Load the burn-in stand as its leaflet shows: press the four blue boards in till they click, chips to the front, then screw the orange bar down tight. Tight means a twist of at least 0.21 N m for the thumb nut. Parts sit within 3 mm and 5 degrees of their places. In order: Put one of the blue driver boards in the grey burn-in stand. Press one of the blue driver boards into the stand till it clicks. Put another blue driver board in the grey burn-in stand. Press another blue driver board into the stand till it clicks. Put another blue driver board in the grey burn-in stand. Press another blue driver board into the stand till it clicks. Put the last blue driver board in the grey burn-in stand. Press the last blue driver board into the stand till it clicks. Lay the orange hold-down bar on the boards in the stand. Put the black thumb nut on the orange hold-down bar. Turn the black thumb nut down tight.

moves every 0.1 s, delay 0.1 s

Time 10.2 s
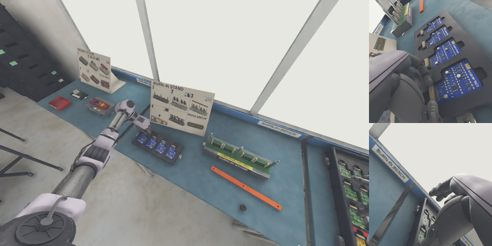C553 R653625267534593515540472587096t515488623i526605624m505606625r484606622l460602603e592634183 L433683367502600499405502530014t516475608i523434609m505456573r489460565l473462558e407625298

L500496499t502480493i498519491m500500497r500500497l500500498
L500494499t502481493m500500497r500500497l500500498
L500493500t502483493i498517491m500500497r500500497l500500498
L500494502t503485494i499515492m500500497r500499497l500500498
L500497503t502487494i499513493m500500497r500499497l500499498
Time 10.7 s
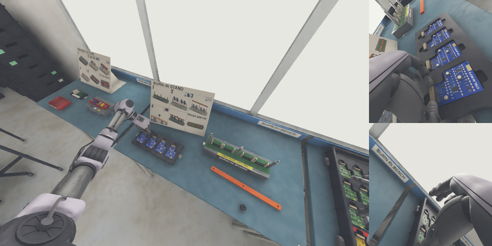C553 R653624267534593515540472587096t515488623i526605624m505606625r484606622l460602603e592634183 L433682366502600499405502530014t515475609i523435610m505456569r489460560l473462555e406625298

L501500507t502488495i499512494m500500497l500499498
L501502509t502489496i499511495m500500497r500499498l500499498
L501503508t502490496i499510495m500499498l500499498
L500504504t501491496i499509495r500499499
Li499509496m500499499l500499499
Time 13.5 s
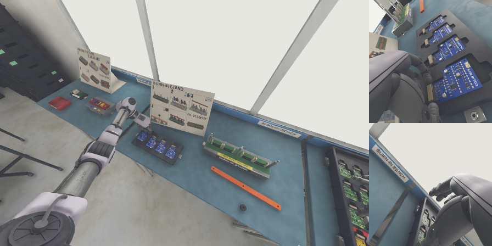C553 R653624267534593515540472587096t515488623i526605624m505606625r484606622l460602603e592634183 L433683370502600499405502531020t515478608i523428610m505457574r489460566l473462559e412623302

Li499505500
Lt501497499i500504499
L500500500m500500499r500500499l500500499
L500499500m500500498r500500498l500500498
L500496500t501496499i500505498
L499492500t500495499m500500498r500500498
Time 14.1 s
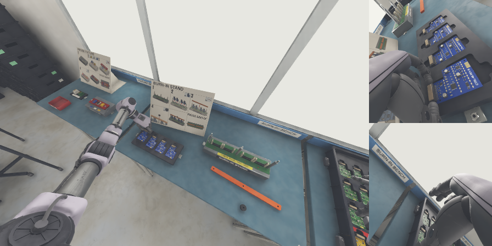C553 R653625267534593515540472587096t515488623i526605624m505606625r484606622l460602603e592634183 L433683370502600499405502531018t516477608i523431610m505456572r489460564l473462558e412623302

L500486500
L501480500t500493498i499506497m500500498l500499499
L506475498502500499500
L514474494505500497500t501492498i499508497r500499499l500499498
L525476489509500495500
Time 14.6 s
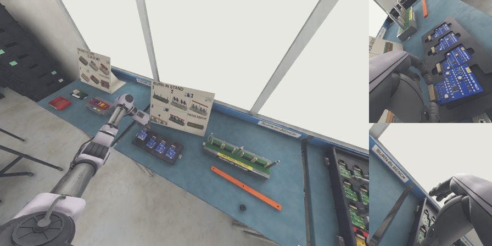C553 R653624267534593515540472587096t515488623i526605624m505606625r484606622l460602603e592634183 L435673369502600501405502531018t514477608i523431609m505456570r489460563l473462557e408623301

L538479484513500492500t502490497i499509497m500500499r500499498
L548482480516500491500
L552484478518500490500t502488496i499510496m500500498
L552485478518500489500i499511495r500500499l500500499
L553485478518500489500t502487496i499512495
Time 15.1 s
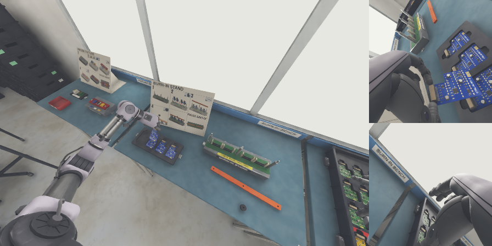C553 R653624267534593515540472587096t515488623i526605624m505606625r484606622l460602603e592634183 L457663362515595527406505532017t514477609i523431610m505456568r488459561l473461555e394626289

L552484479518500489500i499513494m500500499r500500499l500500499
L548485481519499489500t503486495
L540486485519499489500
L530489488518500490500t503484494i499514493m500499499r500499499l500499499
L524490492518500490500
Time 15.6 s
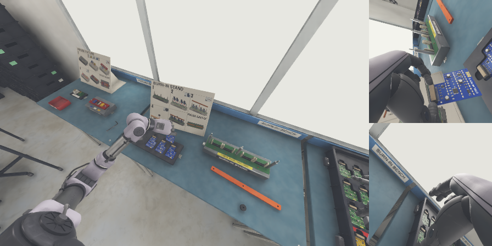C553 R653624267534593515540472587096t515488623i526605624m505606625r484606622l460602603e592634183 L479656354529580553407511534017t514477609i523432610m505456567r488459560l473461554e396637276

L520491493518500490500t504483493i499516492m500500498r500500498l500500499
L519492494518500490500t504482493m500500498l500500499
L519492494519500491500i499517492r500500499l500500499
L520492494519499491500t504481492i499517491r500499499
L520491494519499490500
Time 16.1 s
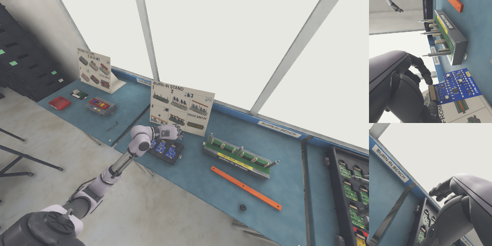C553 R653625267534593515540472587096t515488623i526605624m505606625r484606622l460602603e592634183 L492649351540550577409515539018t514477609i523432610m505456564r488458557l472461552e403646264

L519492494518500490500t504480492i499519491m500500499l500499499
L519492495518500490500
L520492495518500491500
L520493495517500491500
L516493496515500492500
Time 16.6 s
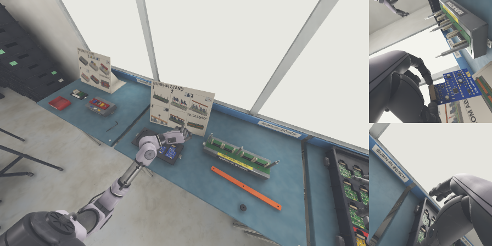C553 R653625267534593515540472587096t515488623i526605624m505606625r484606622l460602603e592634183 L502643348545516588411516543018t515477609i523432610m505456564r488457557l472460551e414654252

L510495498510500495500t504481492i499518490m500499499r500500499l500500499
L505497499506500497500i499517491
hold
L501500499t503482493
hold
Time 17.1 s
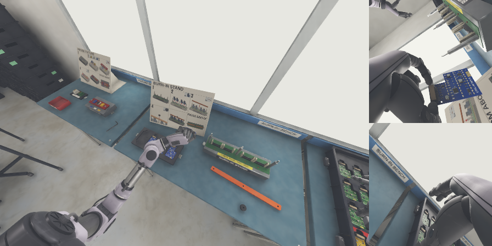C553 R653624267534593515540472587096t515488623i526605624m505606625r484606622l460602603e592634183 L506641348546501589412517545018t515477609i523432610m505455563r488457556l472460550e418655249

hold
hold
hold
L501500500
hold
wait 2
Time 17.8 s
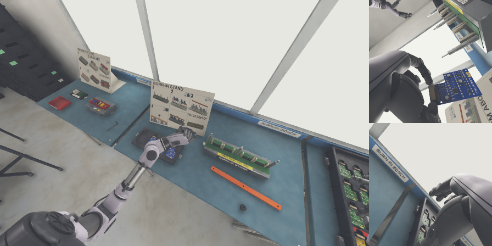C553 R653624267534593515540472587096t515488623i526605624m505606625r484606622l460602603e592634183 L506641347546501589412517545018t514477609i523432610m505455563r488457556l472460550e419655249

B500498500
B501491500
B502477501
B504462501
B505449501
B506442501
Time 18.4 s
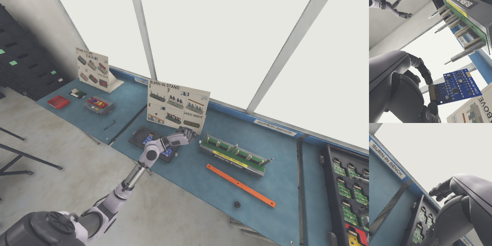C553 R653625267534593515540472587096t515488623i526605624m505606625r484606622l460602603e592634183 L506641348546501589412517545018t514477609i523432610m505455563r488457556l472460550e419655249

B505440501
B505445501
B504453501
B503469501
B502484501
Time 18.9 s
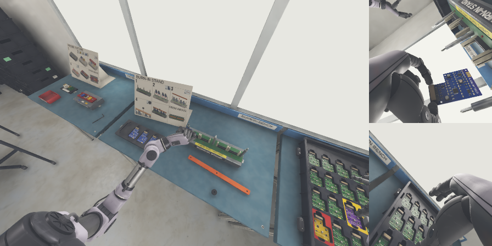C553 R654624266534593515540472587096t515488623i526605624m505606625r484606622l460602603e592634184 L507641347546501589412517545018t514477609i523432610m505455563r488457556l472460550e418655249

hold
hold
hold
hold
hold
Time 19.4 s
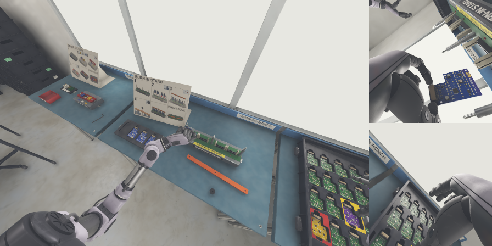C553 R653625267533593515540472587096t515488623i526605624m505606625r484606622l460602603e592634183 L506641347546501589412517545018t514477609i523432610m505455563r488457556l472460550e419655249

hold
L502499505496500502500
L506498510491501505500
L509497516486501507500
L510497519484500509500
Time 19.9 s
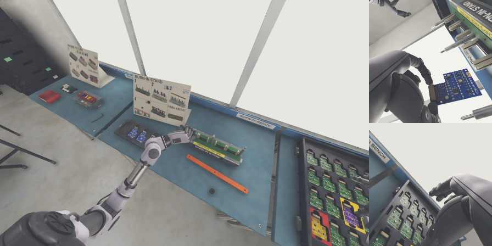C553 R653625267534593515540472587096t515488623i526605624m505606625r484606622l460602603e592634183 L507641349546507588412517545018t514477609i523432610m505455563r488457556l472460550e422655251

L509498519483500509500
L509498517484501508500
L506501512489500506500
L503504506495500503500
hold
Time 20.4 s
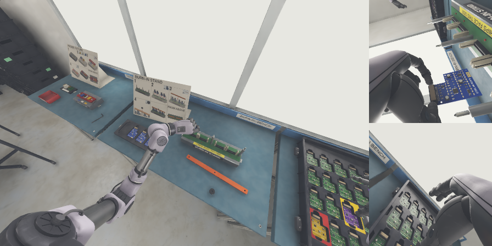C553 R653624267534593515540471587096t515488623i526605624m505606625r484606622l460602603e592634183 L512641358544536582410516541018t514477609i523432610m505455563r488457556l472460550e433654263

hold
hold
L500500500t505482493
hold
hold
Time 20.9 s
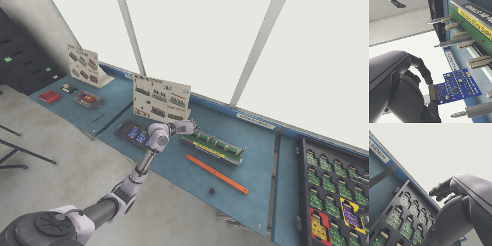C553 R653624267534593515540472587096t515488623i526605624m505606625r484606622l460602603e592634183 L512643358544538581410516541018t515477609i523432610m505455563r488457556l472460550e434654264

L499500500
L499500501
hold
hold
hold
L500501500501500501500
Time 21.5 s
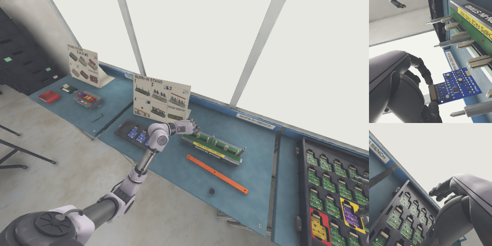C553 R653624267534593515540472587096t515488623i526605624m505606625r484606622l460602603e592634183 L512643358544538581410516541018t516477609i523432610m505455563r488457556l472460550e433654264

L501503500502501502500
L501505500502501502500
L501506500
L500506500500500501500
L500505499
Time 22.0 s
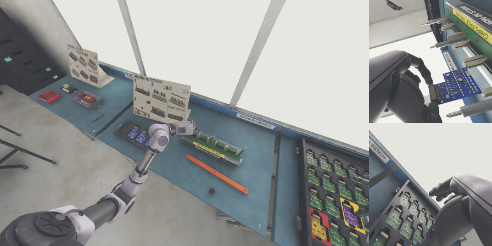C553 R653624267534593515540472587096t515488623i526605624m505606625r484606622l460602603e592634183 L512645358544537582410513542018t516477609i523432610m505455563r488457556l472460550e434654263

L500503500
hold
L500500500
hold
L500501500
L500506500
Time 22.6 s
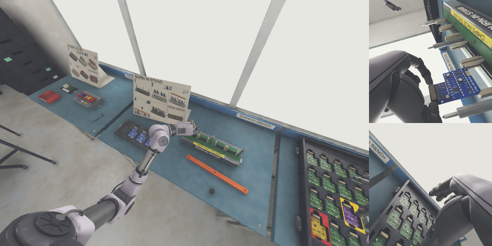C553 R653625267534593515540472587096t515488623i526605624m505606625r484606622l460602603e592634183 L512646358544537582410512542018t516477609i523432610m505455563r488457556l472460550e434654263

L500511500
L500516500
L500518500
L500515499
L500509499
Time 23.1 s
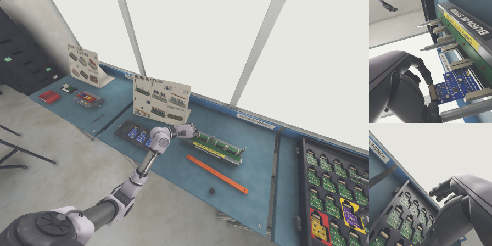C553 R653625267534593515540472587096t515488623i526605624m505606625r484606622l460602603e592634183 L512652358544537582410513542018t515477609i523432610m505455563r488457556l472460550e433655261

L499506500
L499504502
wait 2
Lt502491497i499510496
Lt501500500i500501500
Lt500501500i500499500
hold
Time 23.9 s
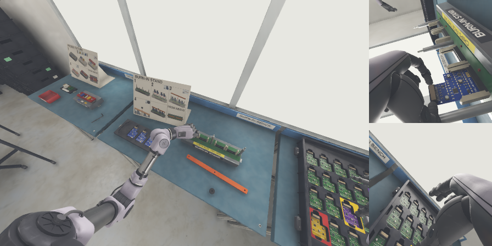C553 R653625267534593515540472587096t515488623i526605624m505606625r484606622l460602603e592634183 L512654358543537582410513542018t514476609i523431611m505455563r488457556l472460550e433655260

Lt501503501i500499500
Li500498500
Lt501505501
Lt501505501
L500498502
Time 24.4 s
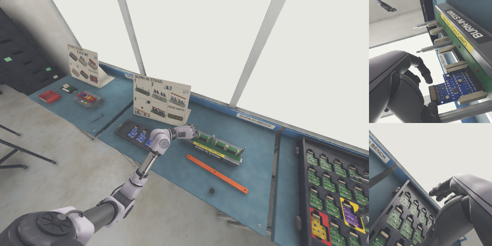C553 R653625267534593515540472587096t515488623i526605624m505606625r484606622l460602603e592634183 L512654358543537582410512542020t515477608i523429611m505455563r488457556l472460550e433655260

L500493502t500504501
L499490503502498500500
L498490503506495500500
L497493502509493500500m500500501
L495496501512490501500t499498500i500499499m500501504r500501503l500501503
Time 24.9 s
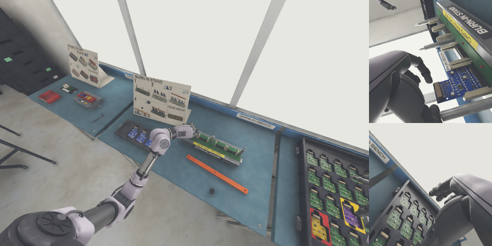C553 R653624267534593515540472587096t515488623i526605624m505606625r484606622l460602603e592634183 L511651358541535585409511539025t515482609i523428611m505455563r488457556l472460550e435655259

L494498501513489501500m500501505r500502504l500502504
L494499501513489500500t500497500m500501506r500502506l501502505
L495501501510491500500i500501500m500500506r500501505l500501504
L497505501506494500500i500501500m500501505r500501505l500501504
L499509500503497500500m500500504
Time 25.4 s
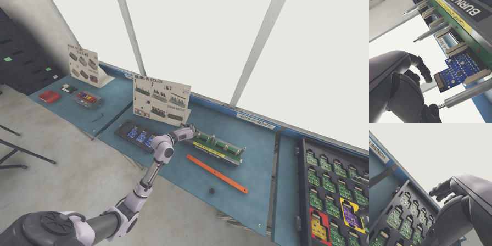C553 R653624267534593515540472587096t515488623i526605624m505606625r484606622l460602603e592634183 L508649359525517595403504525022t515479609i523428610m505456570r489460562l473462556e440657249

L500510500m500500502r500500502l500500502
L500511500
L500513500
L499514499
Li500498502
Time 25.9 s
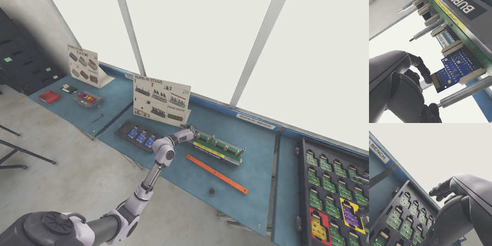C553 R653625267534593515540472587096t515488623i526605624m505606625r484606622l460602603e592634183 L508651360523513597403505522020t515479609i523430609m505456574r489460565l473462559e441658246

hold
Li500497502
hold
L500511499t500502499i500495502
L500507499
L499501496i501494503
L496492492t501500500
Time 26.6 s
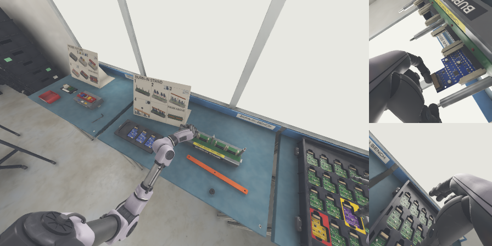C553 R653625267534593515540472587096t515488623i526605624m505606625r484606622l460602603e592634183 L508651360523513596403505523022t515480608i523429609m505456574r489460566l473462559e440658247

L493484486499500502500
L488481482498500502500i500500499
L483487483494500503500i500503498
L479495488490501504500
L479502496486501504500
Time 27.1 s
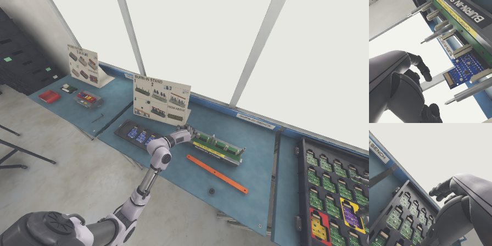C553 R653624267534593515540472587096t515488623i526605624m505606625r484606622l460602603e592634183 L503645353523519596403503523024t516480608i523425610m505456574r489460566l473462559e438658243

L479506502483501505500
L479509504481501505500
L478509505480501505500
L478510505480502506500
L479510505480502506500
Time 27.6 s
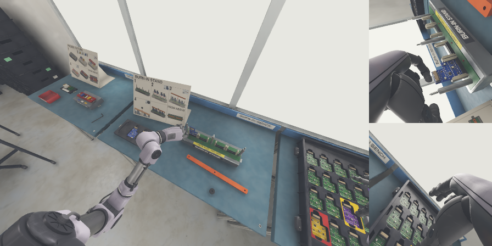C553 R653624267534593515540472587096t515488623i526605624m505606625r484606622l460602603e592634183 L493649352522544587403502524023t516480608i523427609m505456574r489460566l473462559e422655254

L479510505481501505500
L479510505481501505500
L477511506480502506500
L475511507480502506500
L469512510481501505500
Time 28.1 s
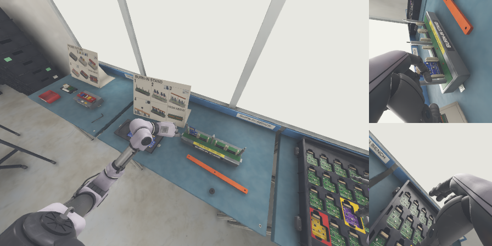C553 R653624267534593515540472587096t515488623i526605624m505606625r484606622l460602603e592634183 L482655353518573566403501526023t516480608i523427609m505456574r489460566l473462559e405645270

L462513512481501505500
L455515515481502505500
L451515518482502505500
L449516519482501505500
L448516519482501506500
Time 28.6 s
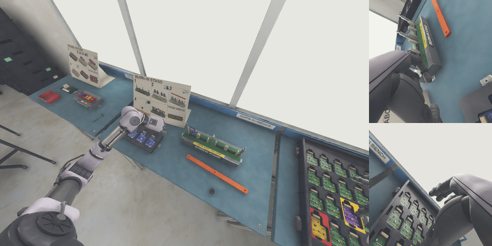C553 R653625267534593515540472587096t515488623i526605624m505606625r484606622l460602603e592634183 L463663358512592537404501528023t516480608i523427609m505456574r489460566l473462559e392629283

L449516518482501506500
L452516517483501505500
L461514514485501504500
L473510509489501504500
L485506505494501503500
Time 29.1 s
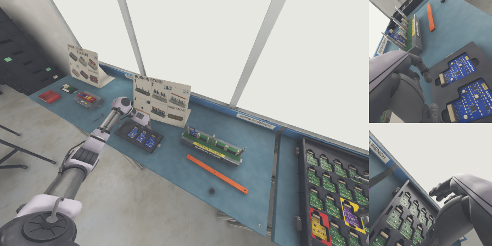C553 R653625267534593515540472587096t515488623i526605624m505606625r484606622l460602603e592634183 L435672367505600504404503529023t516480608i523427609m505456574r489460566l473462559e399623296

hold
hold
hold
hold
L500505500
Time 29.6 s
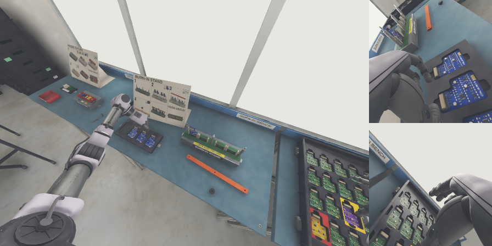C553 R653625267534593515540472587096t515488623i526605624m505606625r484606622l460602603e592634183 L431673368502600499405503530023t516480608i523427609m505456574r489460566l473462559e403622299

L500511500
L501518500
L502520501
L501517501
L500512500
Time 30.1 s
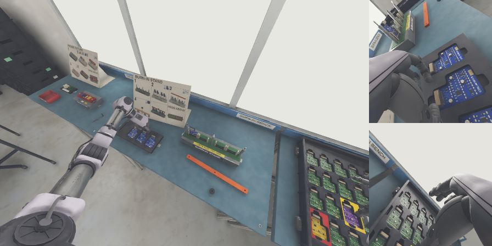C553 R653624267534593515540472587096t515488623i526605624m505606625r484606622l460602603e592634183 L431680368502600499405503530023t516480608i523427609m505456574r489460566l473462559e407623300

L500508500
L500505500
L500503501
L500502500
Lt499501501
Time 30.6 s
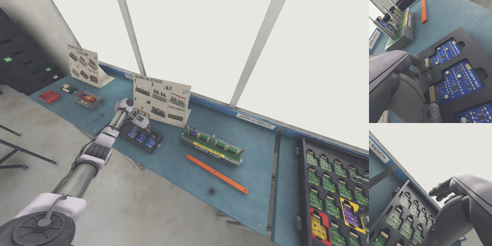C553 R653625267534593515540472587096t515488623i526605624m505606625r484606622l460602603e592634183 L431683368502600499405502530023t516480608i523427609m505456574r489460566l473462559e409624300

hold
Lt499500501i500501500
Lt499496501i499505501
hold
Li499505500
Lt500498500i500505500
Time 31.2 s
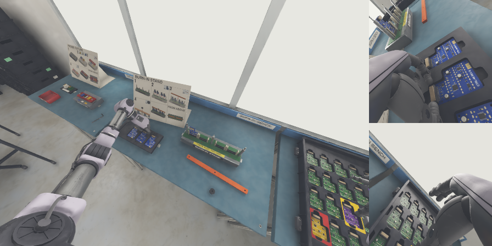C553 R653625267534593515540472587096t515488623i526605624m505606625r484606622l460602603e592634183 L431683368502600499405502530017t516477608i523431610m505456574r489460566l473462559e409624300

Lt500498500
Lt500502500i500501499
Lt501493498i500508496m500500499r500500499l500500499
Lt502484495i499515492m500500497r500500497l500500497
Lt502480493i498518490
L501501499m500500497r500500497l500500498
L501499499t502480493i498519490m500500497r500500497l500500498
